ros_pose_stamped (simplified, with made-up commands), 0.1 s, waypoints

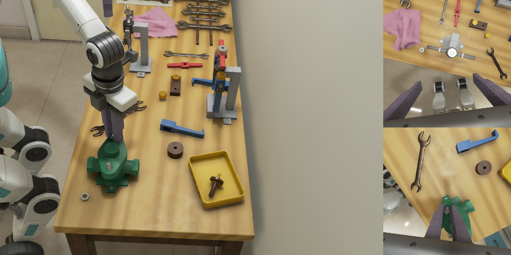R 366 -405 100, 0 0 -100, 48 -88 0, 18. L 441 -4 238, 0 0 -100, 0 -100 0, 128. Base. Camera 249 -1085 863, 30 62 -73, 93 -36 7
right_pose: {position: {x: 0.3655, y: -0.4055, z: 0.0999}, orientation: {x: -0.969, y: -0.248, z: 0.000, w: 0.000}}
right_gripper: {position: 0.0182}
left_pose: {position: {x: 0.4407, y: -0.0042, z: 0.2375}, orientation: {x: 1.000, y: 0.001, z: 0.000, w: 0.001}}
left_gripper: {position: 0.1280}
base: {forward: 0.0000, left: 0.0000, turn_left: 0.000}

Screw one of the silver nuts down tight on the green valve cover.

right_pose: {position: {x: 0.3655, y: -0.4054, z: 0.1000}, orientation: {x: -0.996, y: -0.091, z: -0.001, w: 0.000}}
right_gripper: {position: 0.0002}
left_pose: {position: {x: 0.4408, y: -0.0040, z: 0.2373}, orientation: {x: 1.000, y: 0.001, z: 0.000, w: 0.001}}
base: {forward: 0.0002, left: -0.0001, turn_left: 0.000}
